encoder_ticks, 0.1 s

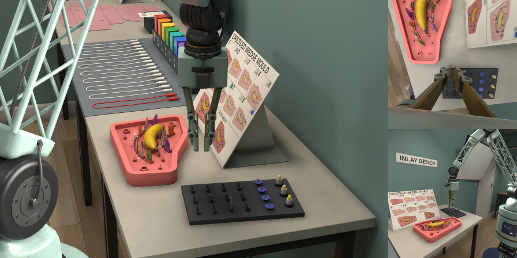R joints 49 29 120 2 30 -34, 459 -478 929, 2 0 -100, -28 -96 -1, 14. Torso joints 76. Base. Camera -959 -50 1653, 87 -25 -42, -28 -96 0
2601,2383,3410,2072,2391,1660,14,76,0,0,2048

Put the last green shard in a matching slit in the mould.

2644,2368,3445,2053,2378,1601,14,76,0,0,2048
